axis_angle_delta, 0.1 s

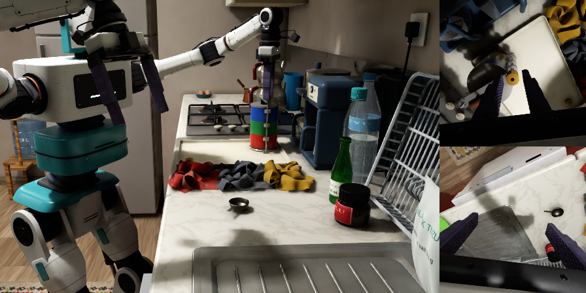R 508 -240 269, 38 0 -93, 0 100 0, 128. L 512 407 214, 0 0 -100, 18 -98 0, 36. Base. Camera 1061 -867 446, -48 83 -29, 86 50 0

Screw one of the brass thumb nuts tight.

right position: 0.0 0.0 0.0
left rotation: 0.00 0.00 -1.00 9.5
base: 0.0 0.0 0.0
